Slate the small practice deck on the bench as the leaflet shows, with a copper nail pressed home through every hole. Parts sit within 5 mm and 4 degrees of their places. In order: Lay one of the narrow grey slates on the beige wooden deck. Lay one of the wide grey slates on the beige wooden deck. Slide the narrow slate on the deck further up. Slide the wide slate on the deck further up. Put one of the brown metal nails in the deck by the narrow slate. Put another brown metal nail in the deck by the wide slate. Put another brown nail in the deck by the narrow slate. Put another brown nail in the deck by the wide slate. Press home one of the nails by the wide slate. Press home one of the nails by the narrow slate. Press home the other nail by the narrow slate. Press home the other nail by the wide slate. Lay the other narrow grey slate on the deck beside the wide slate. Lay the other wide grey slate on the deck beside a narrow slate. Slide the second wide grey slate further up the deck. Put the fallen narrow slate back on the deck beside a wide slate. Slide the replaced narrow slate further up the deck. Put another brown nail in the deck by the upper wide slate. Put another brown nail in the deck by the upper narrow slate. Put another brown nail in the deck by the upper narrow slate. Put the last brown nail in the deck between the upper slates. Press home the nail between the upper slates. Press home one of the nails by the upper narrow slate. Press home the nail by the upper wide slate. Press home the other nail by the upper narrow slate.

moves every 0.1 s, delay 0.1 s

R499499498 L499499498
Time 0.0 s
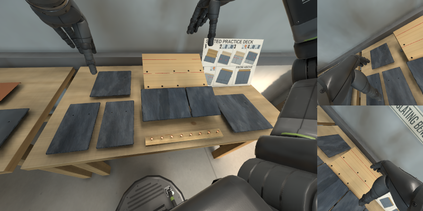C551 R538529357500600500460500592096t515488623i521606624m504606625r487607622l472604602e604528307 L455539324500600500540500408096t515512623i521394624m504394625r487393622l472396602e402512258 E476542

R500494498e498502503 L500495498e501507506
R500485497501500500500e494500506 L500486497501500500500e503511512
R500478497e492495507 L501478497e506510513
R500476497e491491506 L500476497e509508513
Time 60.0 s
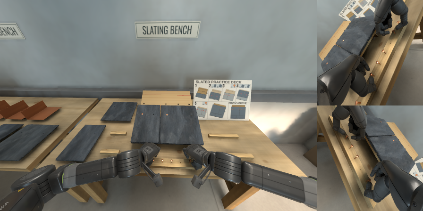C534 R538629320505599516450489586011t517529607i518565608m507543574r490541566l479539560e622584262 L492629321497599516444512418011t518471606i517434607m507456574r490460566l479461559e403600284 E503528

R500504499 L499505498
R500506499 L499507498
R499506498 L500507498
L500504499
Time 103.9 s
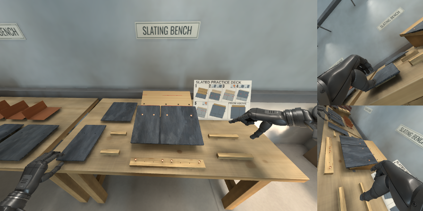C534 R593586333477595521430469564066t515493624i515604624m506544575r490540566l478538560e637560235 L385620316503555584498584446024t515473625i521433625m504433625r488433622l472430610e364545238 E503528

Rt500495499
hold
hold
L499510504
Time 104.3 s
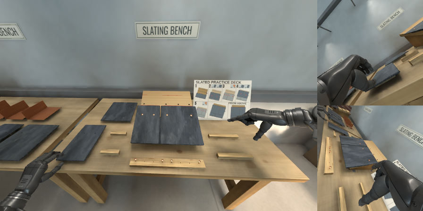C534 R593586333477595521430469564072t515488623i515606624m506544575r490540566l478538560e637560235 L385620316503555584498584446024t515473625i521433625m504433625r488433622l472430610e364545238 E503528

L499520508
L499523512
L499517514
L500509516
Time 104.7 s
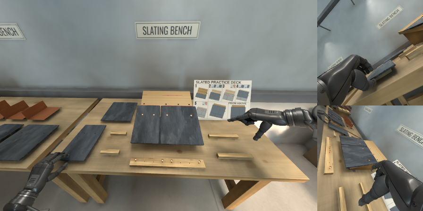C534 R593586333477595521430469564072t515488623i515606624m506544575r490540566l478538560e637560235 L385628320503554584498584446024t515473625i521433625m504433625r488433622l472430610e363554236 E503528

L501503518
L501500519
L500499518
L500499511
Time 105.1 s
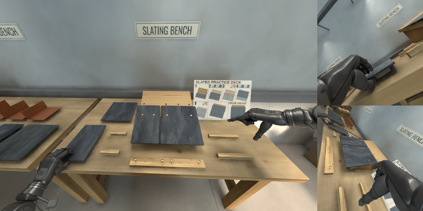C534 R593586333477595521430469564072t515488623i515606624m506544575r490540566l478538560e637560235 L385630329503555584498584446025t515473625i521433625m504433625r488433622l472430610e363561235 E503528

hold
hold
Lt500499500i500502500m500503500r500503500l500503500
Li500504500m500505500r500506500l500505500
Li500504500m500505500l500506500
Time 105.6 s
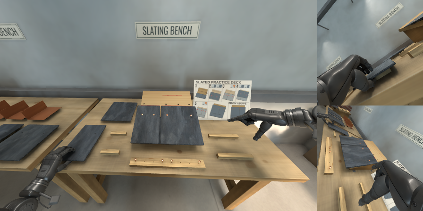C534 R593586333477595521430469564072t515488623i515606624m506544575r490540566l478538560e637560235 L385629329503554584498584446024t515473625i521434625m504435625r488434622l472432610e363562235 E503528

Li500504500m500505500r500506500l501506500
Li500504500m500505500r500506500l501506500
Li500504500m500505500r500506500l500506500
Li500505500m500505500r500506500l500506500
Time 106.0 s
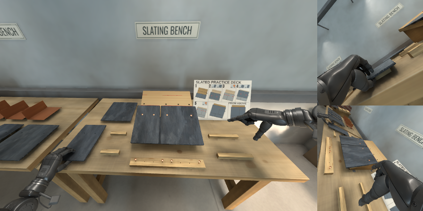C534 R593586333477595521430469564072t515488623i515606624m506544575r490540566l478538560e637560235 L385629329503554584498584446018t515473625i521439625m504441625r488442622l473439610e363562235 E503528

Li500505500m500505500r500506500l500506500
Li500505500m500500499l500505500
Li500505500m500500499r500501499
Lt500495499i500501499m500502499r500502499l500503499
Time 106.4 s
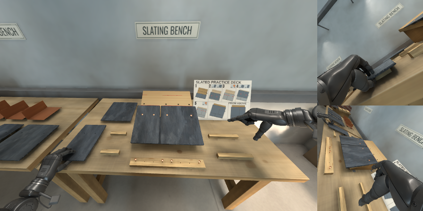C534 R593586333477595521430469564072t515488623i515606624m506544575r490540566l478538560e637560235 L385629330503554584497584446015t515474625i521444626m504443625r488447623l472446610e363562235 E503528

Lt502480494i499508496m500506498r500504498
Lt504466487i498516492m501510496
Lt505458480i498521490m501514494r501507497
Lt504463483i499521490m501515493r502508496
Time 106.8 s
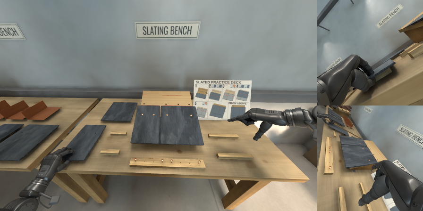C534 R593586333477595521430469564072t515488623i515606624m506544575r490540566l478538560e637560235 L385628330503552585497585448005t516465622i520445625m504443626r487446622l472449609e363562236 E503528

Lt503469486m501516492r502510496
hold
Lm499517491r501509496
hold
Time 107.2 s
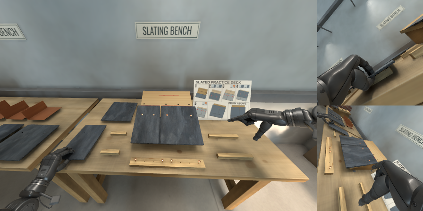C534 R593586333477595521430469564072t515488623i515606624m506544575r490540566l478538560e637560235 L385628330503550586497586450005t517464622i522446625m509443626r488446622l472449609e363563235 E503528

L501502500
L500492500
L500480500496500499500
L500473502500500499500
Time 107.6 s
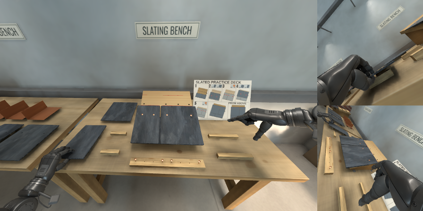C534 R593586333477595521430469564072t515488623i515606624m506544575r490540566l478538560e637560235 L385625330503551586497586449003t516463622i521446625m502445625r488447622l472449609e363561235 E503528

L501469505505500499500
L501467507509499499500
L501467509512499499500t502470485i498517491m502510494
L500468510513500499500m502509495
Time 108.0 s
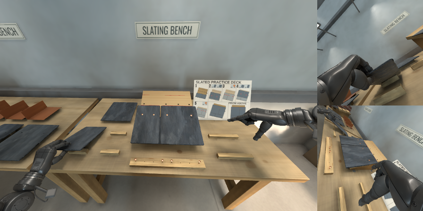C534 R593586333477595521430469564072t515488623i515606624m506544575r490540566l478538560e637560235 L385613332503542591498591458000t516464622i521450624m503449623r488449621l472449609e363554236 E503528

L500467509514500499500r501506497l501501500
L500464506512500499500
L501462502510500499500
L505459500509500500500
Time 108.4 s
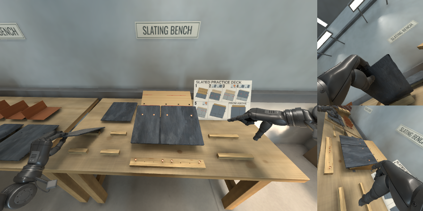C534 R593586333477595521430469564072t515488623i515606624m506544575r490540566l478538560e637560235 L385598336504526597499597474000t516462622i521448625m503449624r489450621l472448609e363554236 E503528

L509457499509500500500t501472487i498520489l501503499
L516456499508501500500e503475501
L523454499507501501500e505474503
L529455499506501501500e505477501
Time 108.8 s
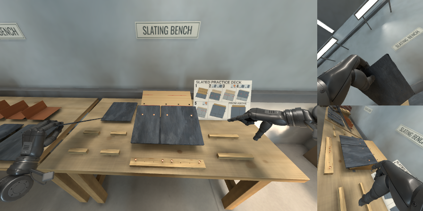C534 R593586333477595521430469564072t515488623i515606624m506544575r490540566l478538560e637560235 L390581336505516599498599484000t517462622i521447624m503450623r489451620l473449609e364543237 E503528

L532458499506502501500t500473487i499521489m502509494r500503498e503484497
L538465499505502502500
L544474500504501501500
L550485502503501501500m498508495r500503499
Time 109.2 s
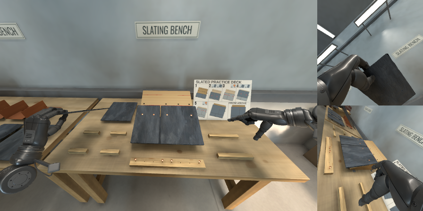C534 R593586333477595521430469564072t515488623i515606624m506544575r490540566l478538560e637560235 L407564336506511599495599489000t516462622i520447624m507450623r488451620l473450609e365537236 E503528

L553493503
L553498504
L552498504502501500500
L552498504502501501500
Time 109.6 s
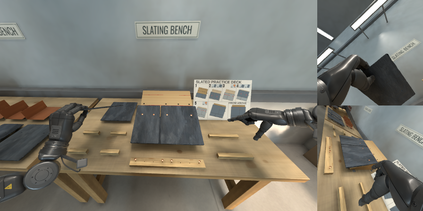C534 R593586333477595521430469564072t515488623i515606624m506544575r490540566l478538560e637560235 L427563337506511599495599490000t516462622i520447624m503450623r488451620l472450609e363560237 E503528

L555498504t500473488m502509495r501504498
L557499503502502501500e538567535
L557499501e540551537
L555499499502502501500e543543536
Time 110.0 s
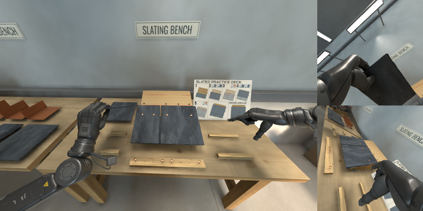C534 R593586333477595521430469564072t515488623i515606624m506544575r490540566l478538560e637560235 L449562339507510599493599490000t516463622i520447624m506450624r488451620l472450609e375596247 E503528

L555498496t499473488r500503499l502502499e547538534
L554498494e549532531
L555498493
L554498492501502501500
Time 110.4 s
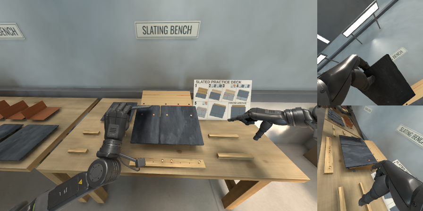C534 R593586333477595521430469564072t515488623i515606624m506544575r490540566l478538560e637560235 L472563338507510599492599490000t516463622i520448624m506450624r488452621l473450609e394612262 E503528

L553498492e552519521
L552498492e551514519
L552498494502501500500e552511516
L552498495502501501500e551507512
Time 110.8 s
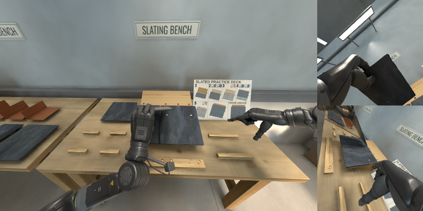C534 R593587333477595521430469564072t515488623i515606624m506544575r490540566l478538560e636560235 L495563335509511599491599490000t516463622i520448624m506450624r488452621l473450609e417621272 E503528

L553498496502501501500e551504511
L553498496e549501509
L552498497502501500500e547498508
L549498497e544495506
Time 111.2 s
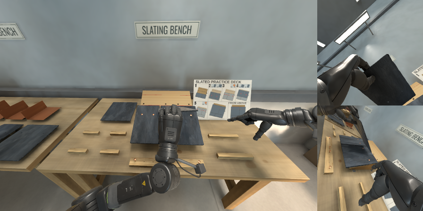C534 R593587333477595521430469564072t515488623i515606624m506544575r490540566l478538560e636560235 L518563334509510599489599491000t516463622i520448624m506450624r488452621l473450609e440623276 E503528

L546498497501501501500t498473488l502503499e538489510
L537497498e526484515
L525497498502501500500e515483516
L512498499e506490511
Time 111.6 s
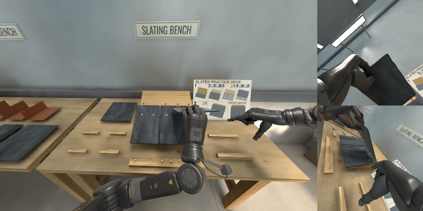C534 R592587333477595521430469564072t515488623i515606624m506544575r490540566l478538560e636560235 L536563334510510599488599491000t516463622i520448624m506450624r488452621l473450609e456619280 E503528

Le502496505
hold
hold
hold
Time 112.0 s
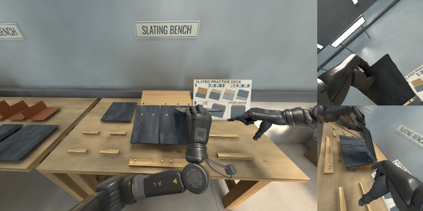C534 R592586333477595521430469564072t515488623i515606624m506544575r490540566l478538560e636560235 L538563334510510599488599491000t516463622i520448624m506450624r488452621l473450609e458616283 E503528

hold
L497498498
hold
hold
hold
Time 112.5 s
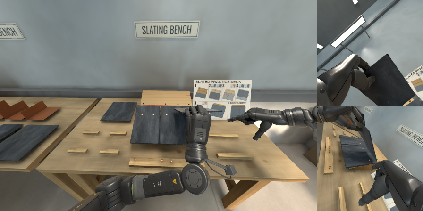C534 R592586333477595521430469564072t515488623i515606624m506544575r490540566l478538560e636560235 L538563334510510599488599491000t516463622i520448624m506450624r488452621l473450609e457616283 E503528

L498504498502501500500e495496505
L498511498e491493510
L498514499e490491512
L499514499502500499500e493491510
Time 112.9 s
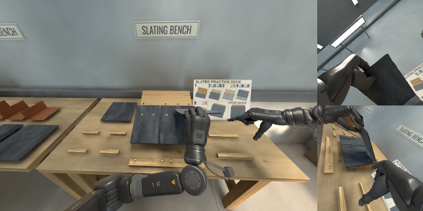C534 R592586333477595521430469564072t515488623i515606624m506544575r490540566l478538560e636560235 L538566333511510599488599491000t516463622i520448624m506450624r488452621l473450609e455615285 E503528

L499516496e496497502
L499520492501499498500e499506494
L498526488500498498500e501511489
L498531488499498497500e503513486
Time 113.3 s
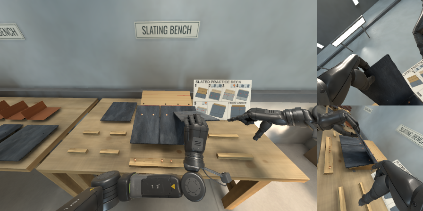C534 R592586333477595521430469564072t515488623i515606624m506544575r490540566l478538560e636560235 L538573332511509599489599492000t516463622i520448624m506450624r488452621l473450609e452614286 E503528

L498533490499497496500i499519490l502503498e503513485
L499534491499497496500e505511486
L500534493499497497500i499517491e505504494
L499534495498497497500i498515492e505502497
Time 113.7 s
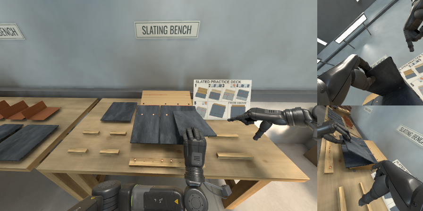C534 R592586333477595521430469564072t515488623i515606624m506544575r490540566l478538560e636560235 L537588327508510599494599490000t515465623i521450624m506451623r488452621l474452608e453620280 E503528

L499534497498497497500t500470486i498514492e506504493
L499533499497498497500e506507489
L500529500497499498500t500469485i497511494m499508495r501504498l498497502e505507490
L499524502496499499500e503506492
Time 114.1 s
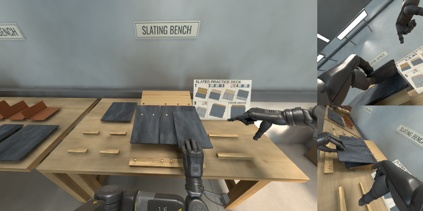C534 R592586333477595521430469564072t515488623i515606624m506544575r490540566l478538560e636560235 L537604326505513599499599487000t515466623i523452623m506451623r488452621l475453607e455622276 E503528

L499518502496500500500t501468485i498512494e502503495
L499515503495500500500i501517490r500503498l500498500
L499514503495500500500i500516491
L500512503495500500500i497509495m498511494
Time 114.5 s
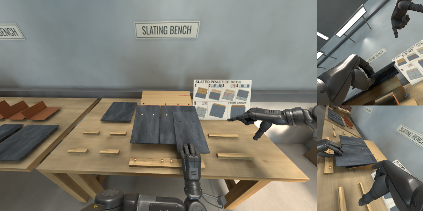C534 R592586333477595521430469564072t515488623i515606624m506544575r490540566l478538560e636560235 L537611327504516599499599484001t514467623i523451623m507449623r488451621l473450609e455623275 E503528

L500509502i498511495
Li498513494
Li498513494m496515492
Lt502468485i497511495
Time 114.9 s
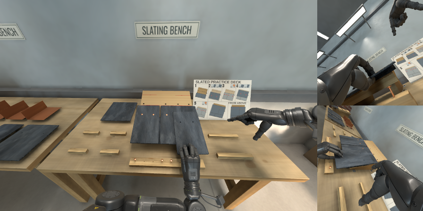C534 R592586333477595521430469564072t515488623i515606624m506544575r490540566l478538560e636560235 L538614328504515599500599485003t515466623i523450623m509447623r488450621l473449608e456623274 E503528

L499502501493501501500t501475490i496509496m497514493r501503499
L500504501493500501500t500491497i497503498m500504498r500501500
L499505502t501501500i500500499m503500500r500500499
L499505502t501501500i501499500m503499500r500499500l500498500
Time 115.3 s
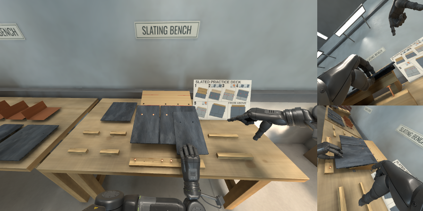C534 R592586333477595521430469564072t515488623i515606624m506544575r490540566l478538560e636560235 L538615328504516599499599484004t513467623i524449624m505447623r488449621l473449608e456624274 E503528

L499502501t500499500i500499500m502498500r500498500l500497500
L499502501t500499499i500498500m501498500r500497500l500497500
Lt500503500i500491501m501492501r500491501l498491500
Lt500509500i500483501m500487501r500485500l499485501
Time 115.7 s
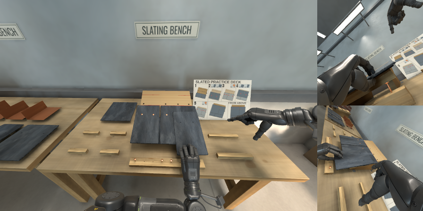C534 R592586333477595521430469564072t515488623i515606624m506544575r490540566l478538560e636560235 L538617329504520598499598480011t515471624i525446624m509444624r487447621l473446608e456624274 E503528

L499501500t500508501i497481501m498486501r501487500
L499502490t500503501i497490501m496492501r500489500l500490501
L499504479i497498501l501494500
L498505474i498503500m497500500r500497500l501496500
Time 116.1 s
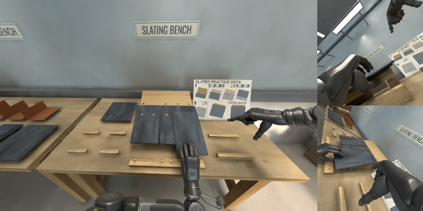C534 R592586333477595521430469564072t515488623i515606624m506544575r490540566l478538560e636560235 L537618326504521598499598479035t515478624i522427625m506430625r488430621l472430610e456625271 E503528

L498503474e501509484
L498490477m499500500e500509484
L496477481t500499500r500502500l500501500e497506490
L484473487501501500500t501494499i500502500m500501500
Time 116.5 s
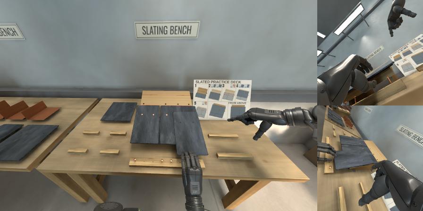C534 R592586333477595521430469564072t515488623i515606624m506544575r490540566l478538560e636560235 L537618317504521598499598479032t515477624i521430625m504430625r488429621l473428609e455628266 E503528

L470476492502502499500t500498500i500501500r500501500
L457485497503504499500t501494499i500503500
L449493501504505499500t500502500i501500500e444494508
L445496502504505499500e439489507
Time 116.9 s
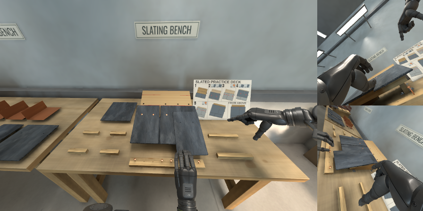C534 R592586333477595521430469564072t515488623i515606624m506544575r490540566l478538560e636560235 L526609313507519598499598481027t515473624i521431625m504431625r488430621l472429609e443629267 E503528

L445496502504505499500i500499500e439485504
L445496502504505499500e439481500
L445497502504505499500e440476497
L445497502504504499500e443472493
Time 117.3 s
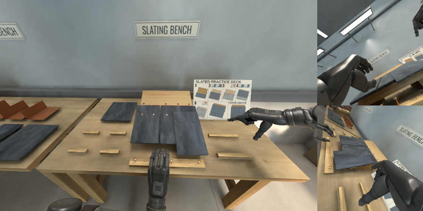C534 R593586333477595521430469564072t515488623i515606624m506544575r490540566l478538560e636560235 L504607314515514598499599486029t515475624i521431625m504431625r488430621l472429609e416622269 E503528

L444496502504504499500e445468490
L445497503504505499500e448465487
L446497503504505499500e452463485
L445496502504505499500e456460482
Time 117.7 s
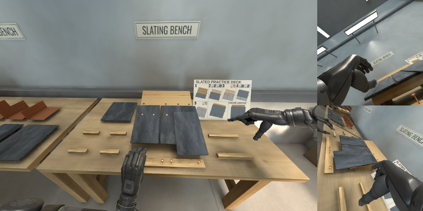C534 R593586333477595521430469564072t515488623i515606624m506544575r490540566l478538560e637560235 L478606315524507597499600493029t515475624i521431625m504431625r488430621l472429609e387605263 E503528

L445496502504504499500e461459480
L446497505503504499500
L445497508502504499500
L448498514500503499500
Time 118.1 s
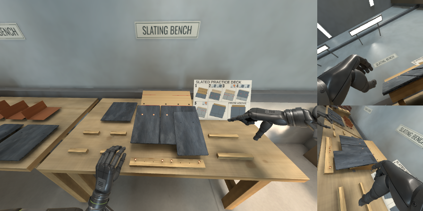C534 R593586333477595521430469564072t515488623i515606624m506544575r490540566l478538560e637560235 L458604316530503595500600497029t515475624i521431625m504431625r488430621l472429609e376592256 E503528

L451498520497501500500
L457499528494500501500
L461500536491498501500
L469500542489496502500
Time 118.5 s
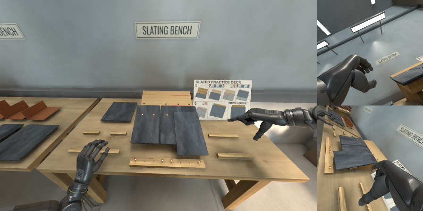C534 R593586333477595521430469564072t515488623i515606624m506544575r490540566l478538560e637560235 L438604324533506594499600494029t515475624i521431625m504431625r488430621l472429609e368578249 E503528

L475501547487495503500
L483502550485494503500
L488502551484493504500e503496513
L491502552484493504500e504497517
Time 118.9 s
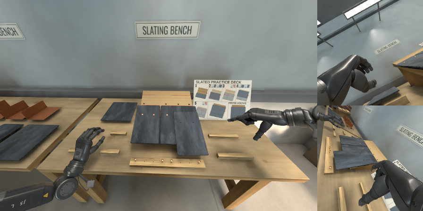C534 R593586333477595521430469564072t515488623i515606624m506544575r490540566l478538560e637560235 L426606347525528593497596472029t515475624i521431625m504431625r488430621l472429609e367573251 E503528

L492503552483492504500
L492504553483492504500
L493503554483493504500
L493503554483493504500
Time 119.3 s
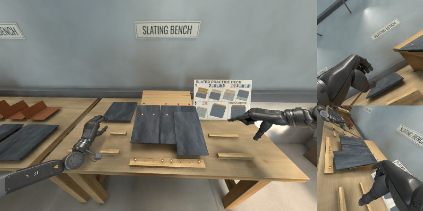C534 R593586333477595521430469564072t515488623i515606624m506544575r490540566l478538560e637560235 L421608366515547587496588453029t515475624i521431625m504431625r488430621l472429609e369573257 E503528

L494504550484493504500e517496535
L496511540488495504500e517497532
L498518529492497503500
L500525517
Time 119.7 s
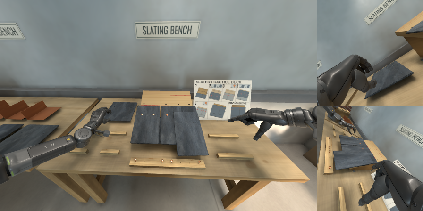C534 R593586333477595521430469564072t515488623i515606624m506544575r490540566l478538560e637560235 L417612387504567574497575433029t515475624i521431625m504431625r488430621l472429609e377574272 E503528

L501522508
L501514501
hold
hold
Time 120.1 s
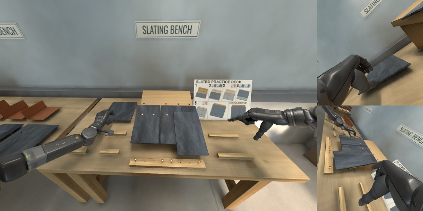C534 R593586333477595521430469564072t515488623i515606624m506544575r490540566l478538560e637560234 L417620391503568573497573432029t515475624i521431625m504431625r488430621l472429609e380577274 E503528

hold
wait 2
L500499500
L501499500
hold
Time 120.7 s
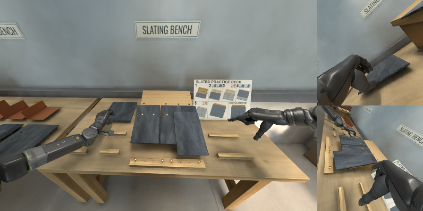C534 R593586333477595521430469564072t515488623i515606624m506544575r490540566l478538560e637560235 L418620391503568573497573432029t515475624i521431625m504431625r488430621l472429609e380577275 E503528

hold
hold
L499508502
L498517506
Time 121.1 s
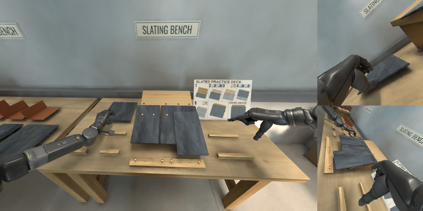C534 R593586333477595521430469564072t515488623i515606624m506544575r490540566l478538560e637560235 L418620391503568573497573432029t515475624i521431625m504431625r488430621l472429609e380577275 E503528

L498521509
L499517511e512509510
L499510513
L500502515
